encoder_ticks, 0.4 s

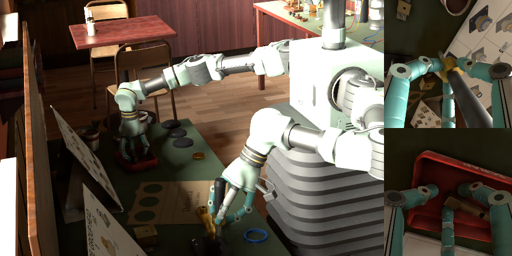R joints 74 48 -92 39 -111 87 54, 560 -539 18, 0 0 -100, -3 100 0, 34, tips 0 -24 146, 22 12 146, -22 12 146. L joints 98 74 -96 131 -137 87 93, 469 336 220, 50 -3 -87, 47 85 24, 26, tips 0 22 146, 15 -8 144, -21 -11 146. Torso joints 385. Base. Camera 791 1542 952, -20 -91 -37, -97 24 -7
2892,2594,1004,2497,780,3033,2664,34,0,-24,146,22,12,146,-22,12,146,3163,2887,960,3537,486,3034,3106,26,0,22,146,15,-8,144,-21,-11,146,385,0,0,2048

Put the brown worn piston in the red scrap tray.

2908,2608,999,2523,773,3048,2672,35,0,-26,147,22,12,147,-22,13,146,3164,2887,961,3537,486,3034,3106,11,-1,9,140,5,-3,138,-4,3,136,385,0,0,2048
